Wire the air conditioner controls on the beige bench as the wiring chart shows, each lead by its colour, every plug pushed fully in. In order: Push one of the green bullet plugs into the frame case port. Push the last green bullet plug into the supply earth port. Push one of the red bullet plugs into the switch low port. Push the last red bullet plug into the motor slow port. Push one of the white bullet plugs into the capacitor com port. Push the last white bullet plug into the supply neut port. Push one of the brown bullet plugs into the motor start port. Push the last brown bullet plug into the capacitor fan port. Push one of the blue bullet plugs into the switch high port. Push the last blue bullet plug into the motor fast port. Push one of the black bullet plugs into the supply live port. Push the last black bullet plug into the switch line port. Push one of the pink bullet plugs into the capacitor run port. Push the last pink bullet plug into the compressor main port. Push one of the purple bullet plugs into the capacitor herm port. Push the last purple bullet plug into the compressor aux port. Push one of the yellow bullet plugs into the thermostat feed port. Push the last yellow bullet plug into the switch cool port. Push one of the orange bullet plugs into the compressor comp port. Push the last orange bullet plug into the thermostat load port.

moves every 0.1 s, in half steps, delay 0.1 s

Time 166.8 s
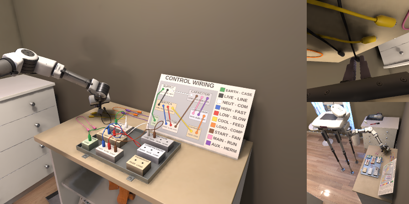C523 R415629544466571562413502451011e358548480

R501410498471462480500e503464497
R503404499467454472500e506468496
R504398499467448466500e508470494
R505400497466446461500
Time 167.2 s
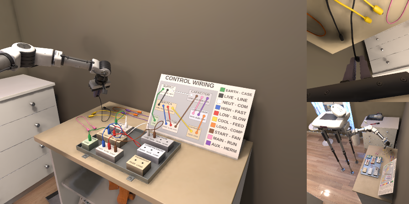C523 R416610544466587535431502428011e359541479

R508396501470444456500
R509398503475442454500
R511396504480442451500
R515394507485442449500e473466498
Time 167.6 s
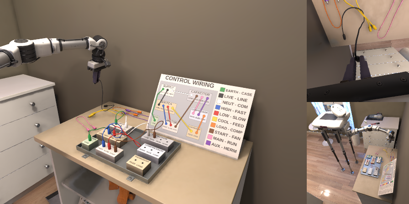C523 R417591544484598508461501408011e360538479

R513392511490442446500e451464501
R515392511497444446500e432468503
R515392513502444448500e416474500
R513392517506446449500e413478496
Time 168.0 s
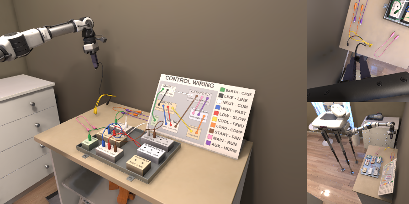C523 R420568546521598501503500400011e351531479

R511400516509452453500e416482493
R508414515511458459500e425484490
R506430513513464468500
R504442512511470474500
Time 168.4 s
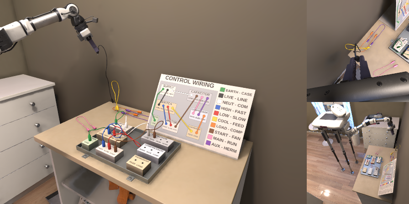C523 R422545550550584521541499409011e331526477

R504458508508478482500
R502472507506486487500
R503484503504494493500
hold
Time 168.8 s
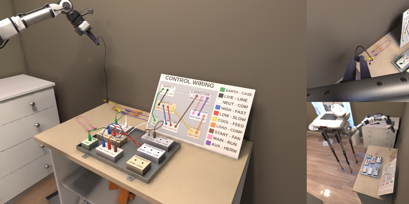C523 R423537551556576533553498415011e327525476

hold
hold
hold
hold
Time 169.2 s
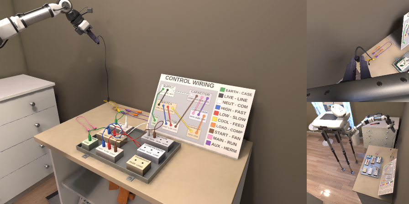C523 R423537551556576534553498416011e327525476

hold
hold
hold
hold
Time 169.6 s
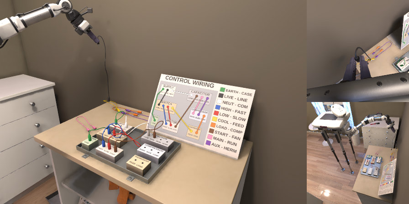C523 R423537551556576534553498415011e327525476

hold
hold
hold
hold
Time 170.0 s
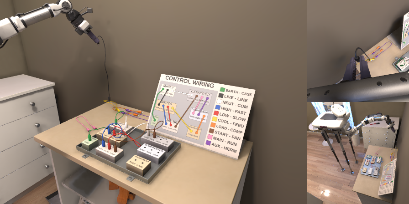C523 R423537551556576534553498415011e327525476

hold
hold
hold
hold
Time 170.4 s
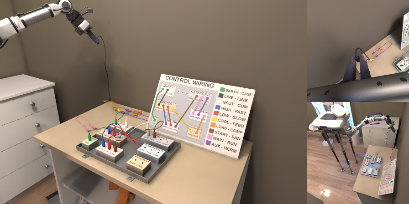C523 R423537551556576534553498415011e327525476

hold
hold
hold
hold
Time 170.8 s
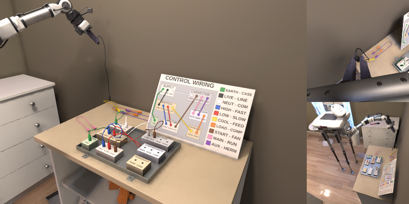C523 R423537551556576534553498415011e327525476

hold
hold
hold
hold
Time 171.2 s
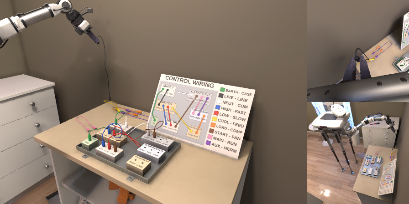C523 R423537551556576534553498415011e327525476

hold
hold
hold
hold
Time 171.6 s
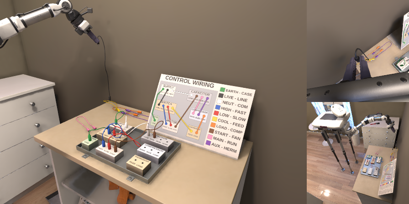C523 R423537551556576534553498415011e327525476

hold
hold
hold
hold
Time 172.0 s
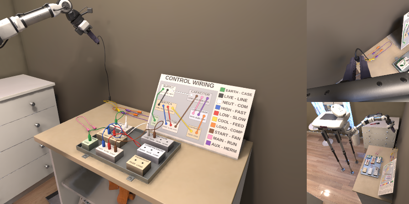C523 R423537551556576534553498415011e327525476

hold
hold
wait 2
R492500487500498500500
R486500472
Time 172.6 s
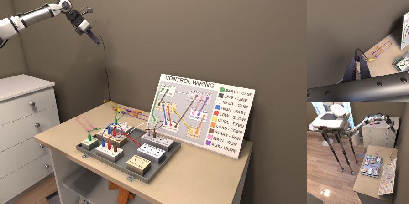C523 R423537551556576534554498416011e327525476

R479500455e450490486
R475500443e443488481
R471500436e440490478
R469500433e442494477
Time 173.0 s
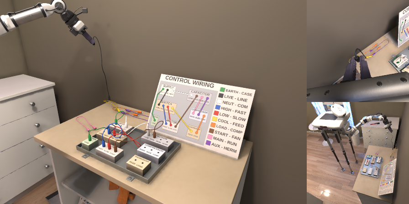C523 R417537539556575535554499416011e314523472

R467498422e436492470
R461500409e430492464
R452504391e420494455
R447512381e415498446
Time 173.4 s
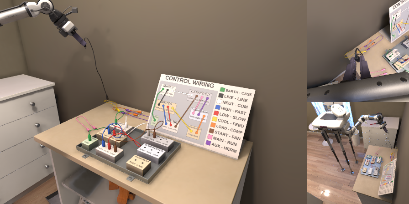C523 R409537520556575535554499416011e299521464

R450528384e420508448
R457546395e430516451
R471558410
R486562422
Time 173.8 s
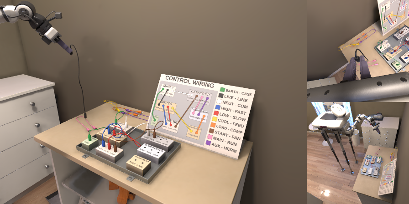C523 R401544501555575535555499416011e286523456

R502564429
R515568435499500502500e494500494
R528578448
R538588460
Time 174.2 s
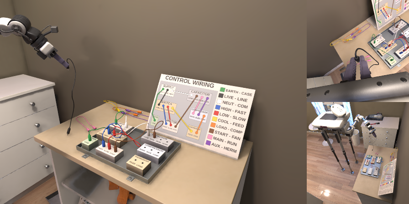C523 R403560485555576535555499416011e282526452

R559592475
R578590486e572512564
R597582494e594512573
R606574497e610520574
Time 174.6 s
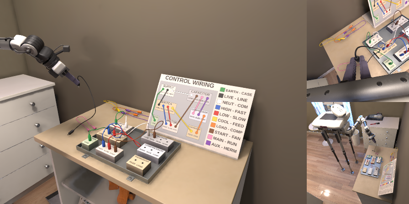C523 R418579481555576534554499416011e296529465

R612572499e620530569
R609576500
R597580500
R582580500
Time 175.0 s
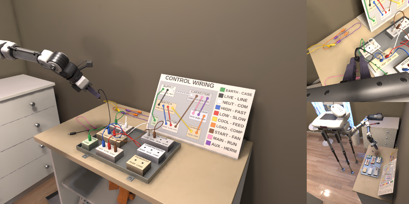C523 R440595481555576534554498416011e320537477

R573566501e581548523
R570552500e573534516
R563542500e568528510
R554540501
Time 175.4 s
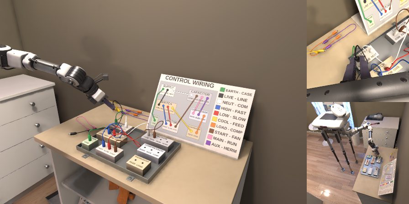C523 R453606481555576534554498416011e332544481

R535546501
R520550498
R507544498
R503530497e506516500
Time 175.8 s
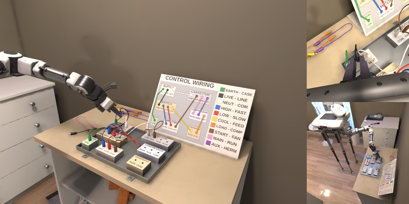C523 R460616480555576534555498416011e341552481

R501516498
hold
hold
hold
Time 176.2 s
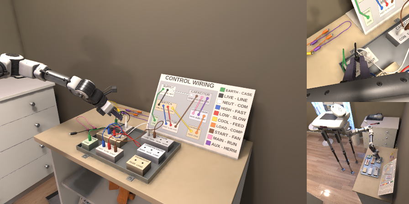C523 R460619480555576534555498416011e342554481

hold
hold
hold
hold
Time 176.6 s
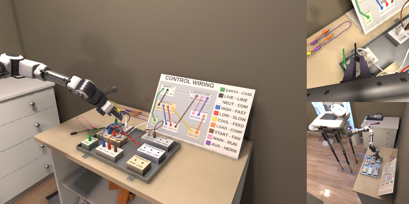C523 R460619480555576534555498416011e342554481

hold
hold
R498508499
R498518499
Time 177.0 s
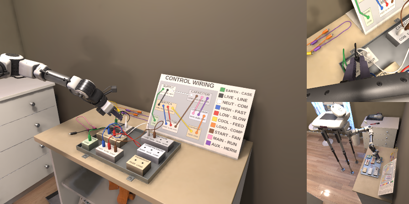C523 R460619480555576534555498416011e342554481

R498524499
R500524500
R501520498
R501518498
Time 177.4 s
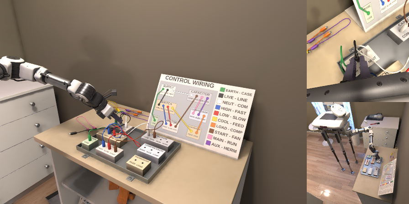C523 R460623480555576534555498416011e342557481

R500518500
R500522500
R498528499e504508499
R498530499
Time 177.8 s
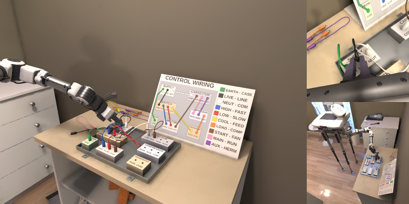C523 R460626480556575535555498416011e342560481

R498528499
hold
hold
hold
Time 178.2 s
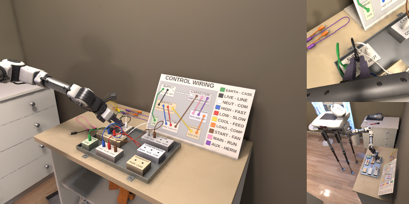C523 R460627480557574535555498416011e342560481

R500512500
R500502500
R500490500
R500482500
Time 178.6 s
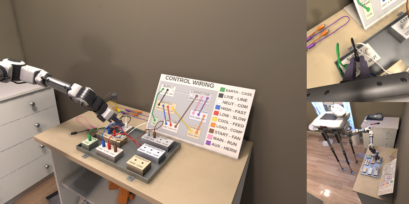C523 R460626480555576534555498416011e343559481

R500482500
hold
R503500499
R508502496
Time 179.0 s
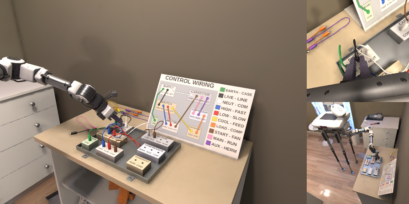C523 R460624480555576534555498416011e343558481

R510500495
R510500495
hold
hold
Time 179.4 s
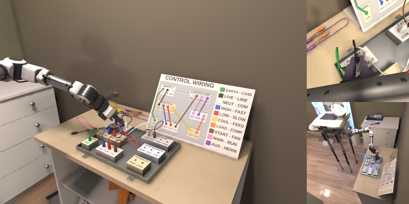C523 R462624479555576534555498416011e345559481

R495500503
R492498506
R490498505
R492496504
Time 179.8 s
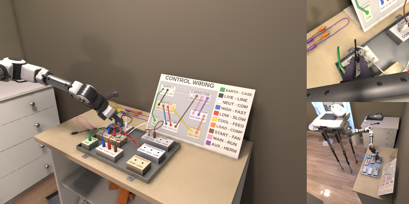C523 R461624480555576534555498416011e343558481

R495498503
hold
hold
hold
R501506498e502496501
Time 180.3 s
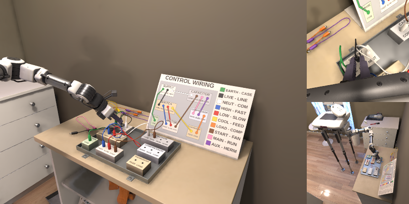C523 R460624480555576534555498416011e342558481

R501512498
R501516498
R500520500
R498526499
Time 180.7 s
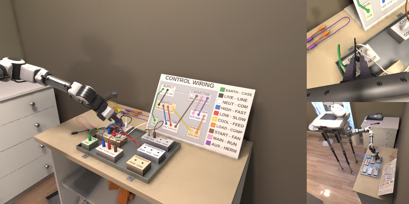C523 R460625480555576535555498416011e343558481

R498530499
R500530500
hold
hold
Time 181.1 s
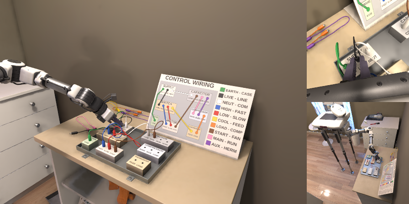C523 R460627480556575535555498416011e342561481

R500510500499500502500
R499502502500500500512
hold
hold
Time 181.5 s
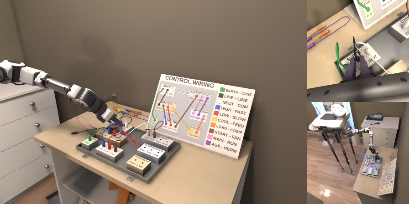C523 R460627480557575535555498416011e342561481

hold
R500500500
hold
R499496497
